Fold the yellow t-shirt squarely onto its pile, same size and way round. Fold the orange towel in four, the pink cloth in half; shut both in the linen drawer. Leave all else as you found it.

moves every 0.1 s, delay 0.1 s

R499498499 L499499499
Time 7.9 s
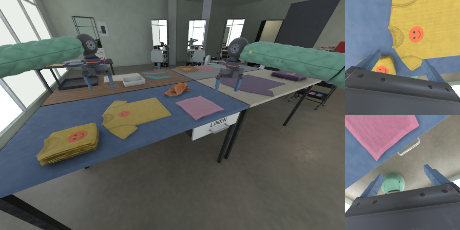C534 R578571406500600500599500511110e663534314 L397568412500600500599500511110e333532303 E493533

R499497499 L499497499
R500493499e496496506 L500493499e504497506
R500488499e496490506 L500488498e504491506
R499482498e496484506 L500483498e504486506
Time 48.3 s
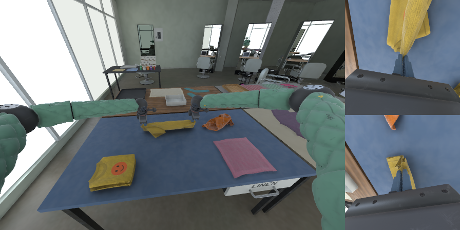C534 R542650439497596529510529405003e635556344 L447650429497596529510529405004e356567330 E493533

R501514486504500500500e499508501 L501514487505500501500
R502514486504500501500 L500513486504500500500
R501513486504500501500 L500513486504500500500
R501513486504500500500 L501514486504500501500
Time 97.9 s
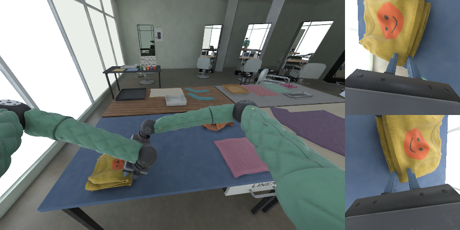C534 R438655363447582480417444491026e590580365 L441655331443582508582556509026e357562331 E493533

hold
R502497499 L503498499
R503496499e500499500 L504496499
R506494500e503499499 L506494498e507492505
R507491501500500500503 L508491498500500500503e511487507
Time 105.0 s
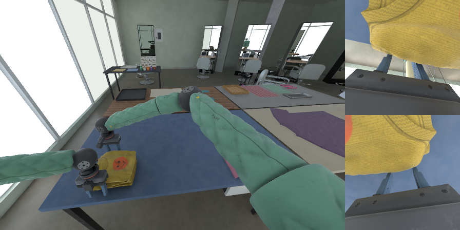C534 R404663377500600500401500489053e523563365 L411664313503598480599500511053e309566262 E493533

R502499492 L500499504
R503498493 L500498504
R503498492 L501498504
R502499492 L501498504
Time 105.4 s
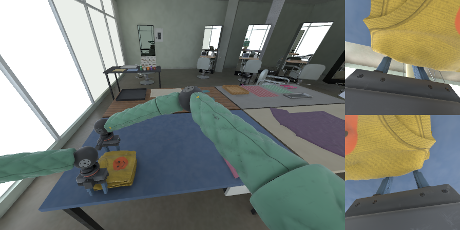C534 R405663373500600500401500489053e524562365 L410664315503598480599499511053e310566263 E493533

R502499492 L500498504
R502498492 L500498504
R502498493 L501499503
R502498494 L501499502
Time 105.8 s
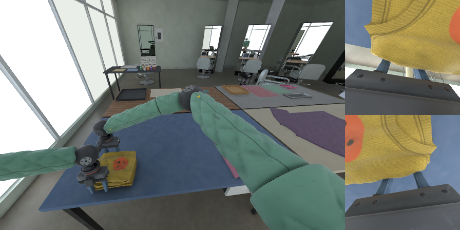C534 R405663370500600500401500489053e524562365 L410664317503598480599499511053e310566264 E493533

R502499496 L500498501
hold
hold
R501498499
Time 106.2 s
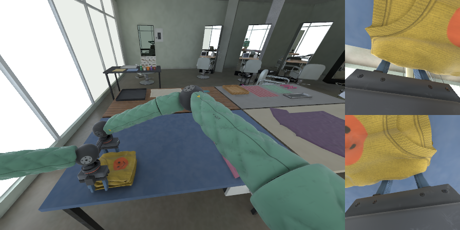C534 R405663369500600500401500489053e524562365 L410664318503598480599499511053e310566264 E493533

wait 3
R501498502 L502499496499500501500
R500498505 L502499492
R500497509 L503498489
R499496511 L503496488
R499495511 L503496488
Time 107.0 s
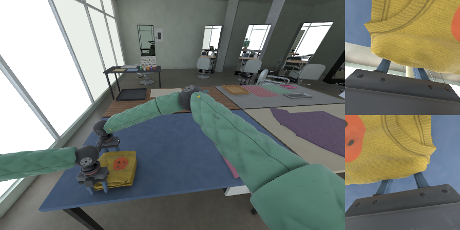C534 R405663371500600500401500489053e524562365 L410664316502598479599500511053e310566264 E493533

R500495510 L502495490500501500500
R501492509 L502493493
R501488508 L503489496
R503480507 L503481497e500492500
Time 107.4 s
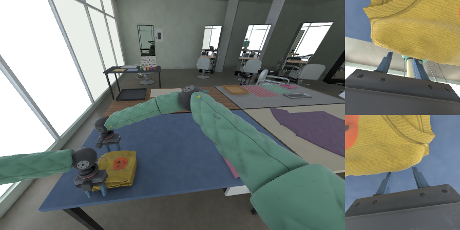C534 R405661376500600500401500489053e524562365 L411662312502598479599500510053e309566261 E493533

R506473507 L503474498
R509468507 L504468499
R510467506 L505467499
R511467506500498500500 L506469500501500501500
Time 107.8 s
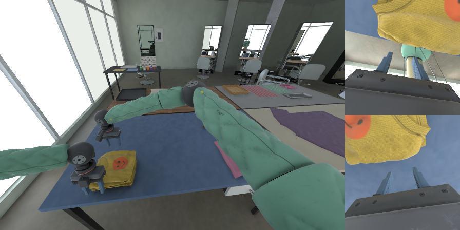C534 R407651380500600500401500489053e527556366 L412652311502598479599500510053e308562259 E493533

R513471506500495500500 L508472501
R517472508500494500500 L510473504502500500500
R520473507500493500500 L513474508503500500500
R524473507500493500500e517488502 L516474511e506487518
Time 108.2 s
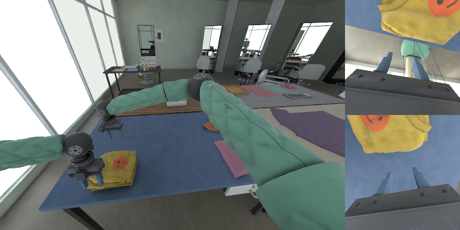C534 R412638383500600500401500483053e534549367 L415639312501598481599500510053e309559260 E493533

R528473507500493500500 L518475513502500501500e508485524
R532473508500493500500 L521475516503500501500
R534474507500492500500 L523475518503500500500
R536475508500492500500 L525476520502500500500
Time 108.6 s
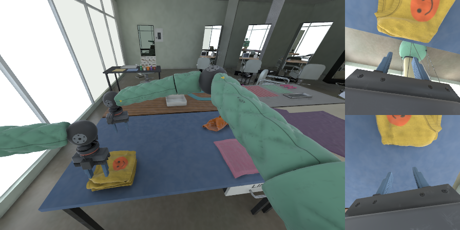C534 R424627386500600501404500473053e546541368 L422629318501599485599501510053e312553270 E493533

R539475508499493500500 L527476522502500500500
R543475508499493499500 L529476525503500500500e520484537
R544476508500493499500 L530478526503500500500e521483536
R537479506500494500500 L525482521
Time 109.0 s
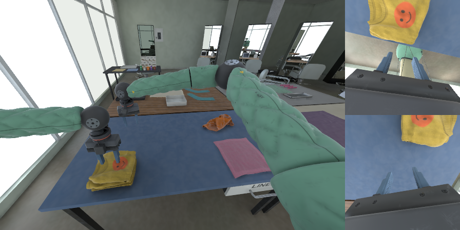C534 R440616390500600500408500462053e563536367 L433619328501599488599500510053e319546284 E493533

R528485503500496500500 L519486515502500500500
R514492501 L510492508
hold
L500499499500500500500
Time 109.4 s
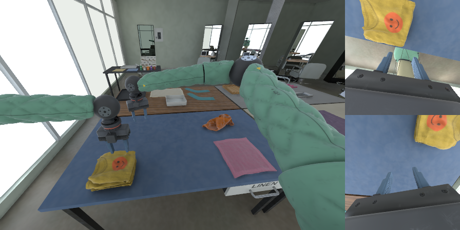C534 R451610392500600500410500456053e573533365 L440613335500600491599500510053e324541293 E493533

hold
hold
R503498499
R503498499
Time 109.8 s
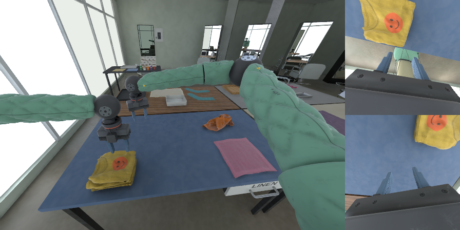C534 R452610392500600500410500456053e574533365 L441613335501600491599500510053e326541294 E493533

R503498499 L502498498
hold
hold
hold
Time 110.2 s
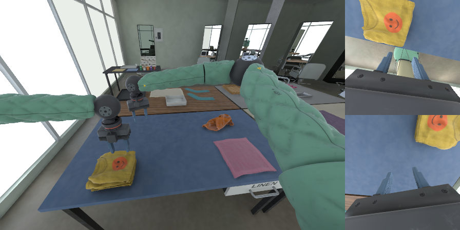C534 R452610392500600500410500456053e574533365 L441613335501600491599500510053e325541294 E493533

L502499499
R496501498500501500500
R487507495499502500500
R475514493499504500497
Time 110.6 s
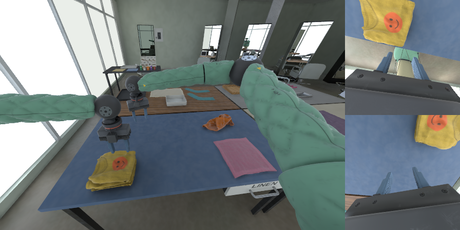C534 R451610392500600500410500457053e573533365 L441613335501600491599500510053e325541294 E493533

R464520491498507500500
R460523490498509499497e454517504
R461525489498509499500e452520503
R464524491498508500500e458521501
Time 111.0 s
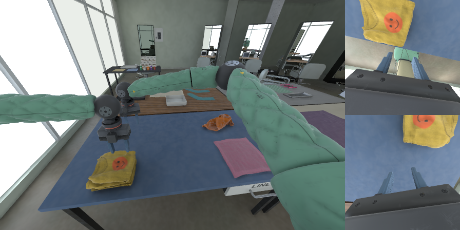C534 R437619389501600497406500466048e559538367 L441613335501600491599500510053e325541294 E493533

R467525491498508500500e460523500
R471523491498509500495
R473523491498509500500
R476524492498508500500
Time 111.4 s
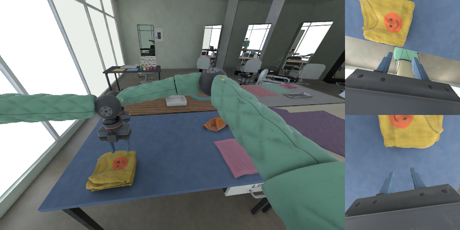C534 R422630385501600493402500478043e543545367 L442613335501600491599500510053e326541294 E493533

R479523493498507500500
R481524492497505500500
R482525492497502500500
R485525494497501500497
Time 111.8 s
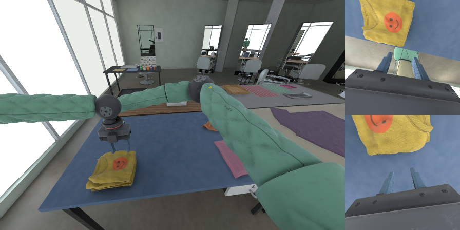C534 R412642382501599489401500488043e532554367 L442613335501600491599500510053e326541294 E493533

R487524494498500500500
R490522494498500500500
R493520493498500500500
R497517493498500500500
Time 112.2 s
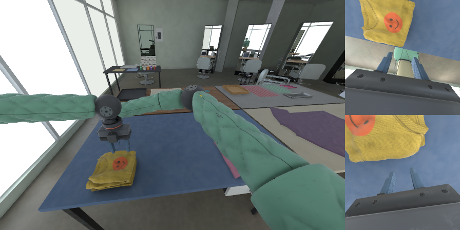C534 R405653380501599484401500489040e525562365 L442613335501600491599500510053e327541294 E493533

R499513491
R501510489
R502505489
R502500490
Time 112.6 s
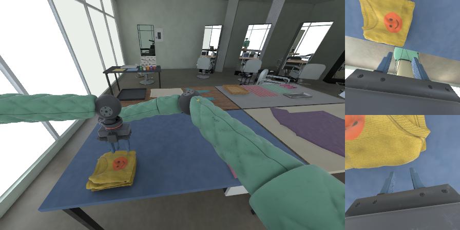C534 R404660377502598483401500489040e523567365 L442613335501600491599500510053e327541294 E493533

R502498491
R502498492
R502497492
R502497492
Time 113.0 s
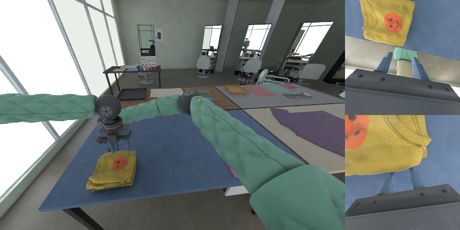C534 R405660374501598483401499489040e524567365 L442613335501600491599500510053e326541294 E493533

R502496492
R502497492
R502497492
R502497492
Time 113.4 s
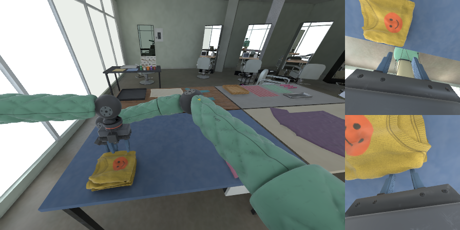C534 R405660370501598483401500489040e524566365 L442613335501600491599500510053e326541294 E493533

R502496492
R502496491
R502497491
R502497493
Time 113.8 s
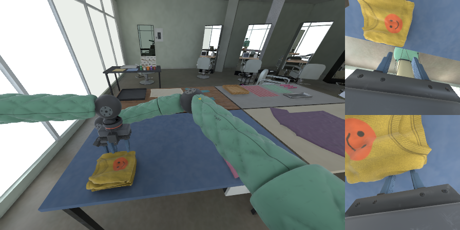C534 R405659367501598483401500489040e525565365 L442613335501600491599500510053e327541294 E493533

R502497495
R501498496
R501498497
hold
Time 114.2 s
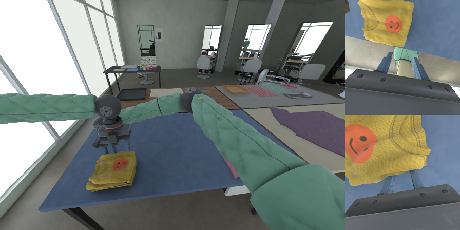C534 R405659365501598483401500489039e525565366 L442613335501600491599500510053e326541294 E493533

hold
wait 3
R500499499
hold
hold
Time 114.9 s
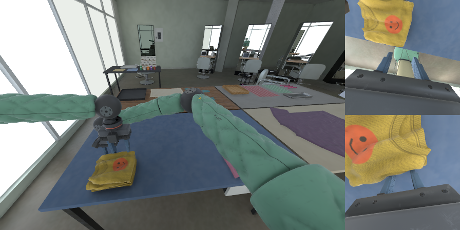C534 R405659364501598483401500489040e525565366 L442613335501600491599500510053e326541294 E493533

hold
R500498502
R500498505
R500498508
R500497511
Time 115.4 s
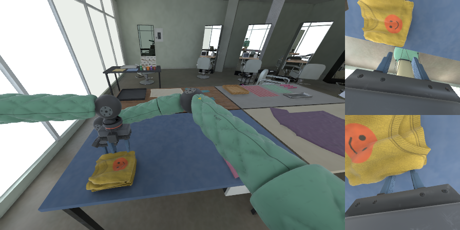C534 R405659366501598483401500489040e525565365 L442613335501600491599500510053e326541294 E493533

R500496512
R500496511500501499500
R500496511
R500494510
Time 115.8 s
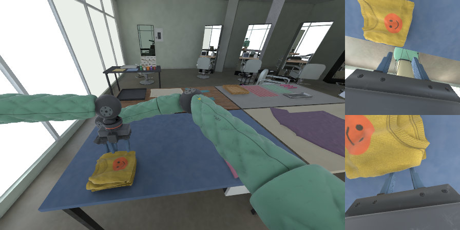C534 R405658371502598482401500490040e524565365 L442613335501600491599500510053e326541294 E493533

R501489511
R504482511
R508474511
R511469511501499500503
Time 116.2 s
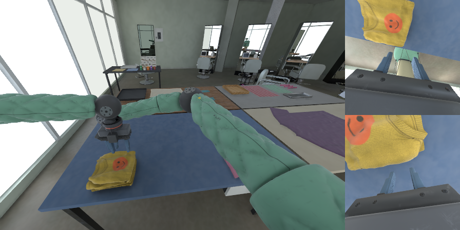C534 R405654376502598482401500490040e524563365 L442613335501600491599500510053e327541294 E493533

R513470510501498501500
R514471508502496501504
R517472508503494501500
R520473508503493501503
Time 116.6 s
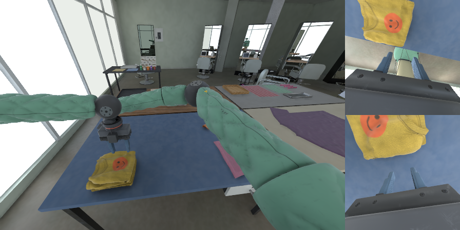C534 R410641381502599484401500486044e530556366 L442613335501600491599500510053e326541294 E493533

R524474509503493501500
R528473509504493501500
R531473509504493501500e522484502
R533474508503493501505
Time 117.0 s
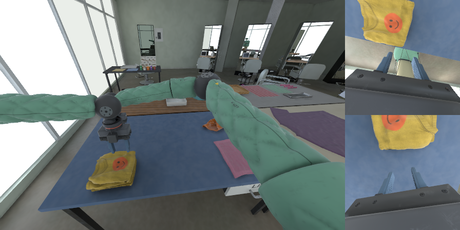C534 R420630385502599490403499476047e542547368 L442613335501600491599500510053e326541294 E493533

R537473509503492501500
R540474508503492501500
R543473508504493501500
R544474507504493500503
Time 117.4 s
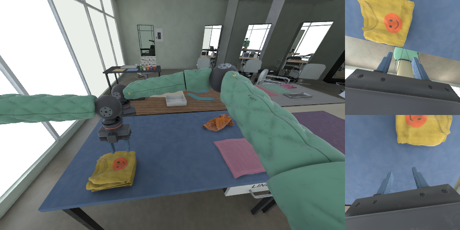C534 R435619389501600495406499465052e557539367 L442613335501600491599500510053e326541294 E493533

R537478505503494500500
R527485503501496500500
R515492502501498500500
hold
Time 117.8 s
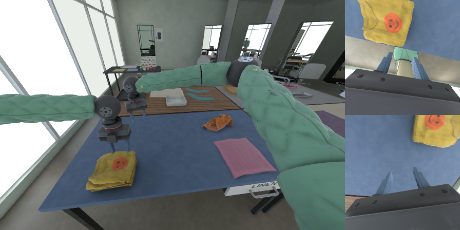C534 R449611391500600500410500457055e572534366 L441613335501600491599500510053e325541294 E493533

R500499499500500500500
hold
hold
B501494500
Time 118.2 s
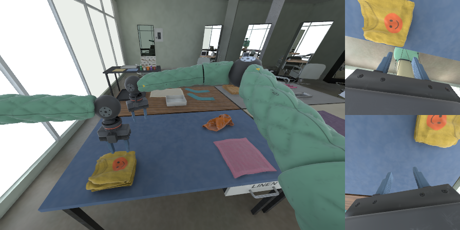C534 R451610392500600500410500456055e574534365 L441613335501600491599500510053e326541294 E493533

B503485501
B505475501
B507465501
B508456501
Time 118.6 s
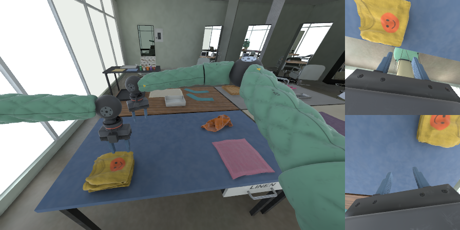C534 R453610392501600500410501456055e577534366 L443613336501600491599500510053e328541296 E493533

B509449501
R501498498 B510442500
B512437501
B512435501
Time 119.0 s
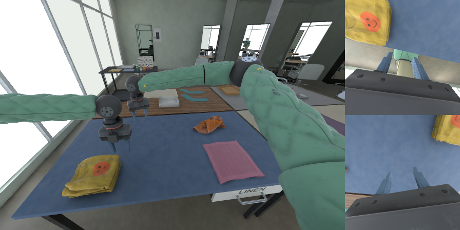C534 R452610392500600500410500456055e575534365 L442613335501600491599500510053e327541295 E493533

B512434500
B512435501
B511440501
B510442500
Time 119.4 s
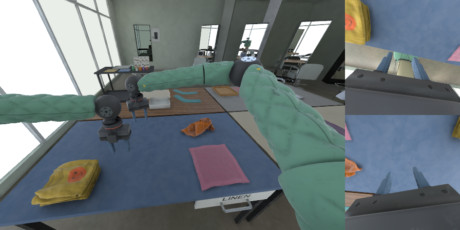C534 R452610392500600500410500456055e573534365 L441613335500600491599501510053e325541294 E493533

B509450500
B508457500
B506467500
B505477500
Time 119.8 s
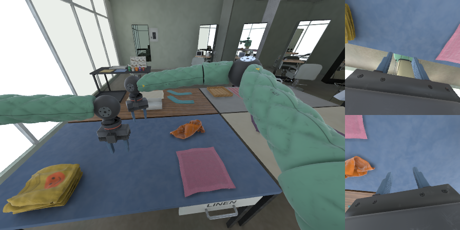C534 R451610391500600500410500456055e572533365 L440613335500600491599501510053e324541293 E493533

B503488500
hold
hold
hold
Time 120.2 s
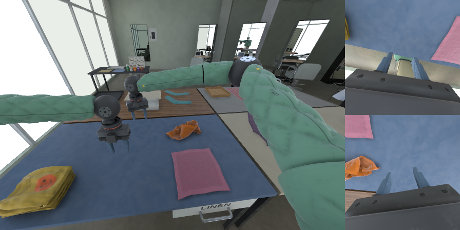C534 R451610391500600500410500456055e572533365 L440613335500600491599501510053e324541293 E493533

hold
hold
hold
hold
